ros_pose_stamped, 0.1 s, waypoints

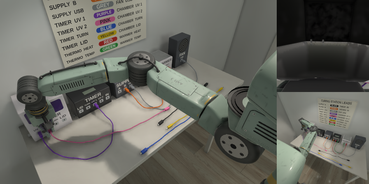R 783 380 55, 21 1 -98, 2 -100 0, 12. Base. Camera 156 394 647, 61 -48 -63, -63 -77 -3
pose: {position: {x: 0.7831, y: 0.3797, z: 0.0545}, orientation: {x: -0.994, y: -0.009, z: -0.106, w: 0.003}}
gripper: {position: 0.0117}
base: {forward: 0.0000, left: 0.0000, turn_left: 0.000}

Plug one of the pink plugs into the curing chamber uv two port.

pose: {position: {x: 0.7834, y: 0.3798, z: 0.0546}, orientation: {x: -0.995, y: -0.011, z: -0.103, w: 0.002}}
gripper: {position: 0.0219}
base: {forward: -0.0004, left: 0.0000, turn_left: 0.000}
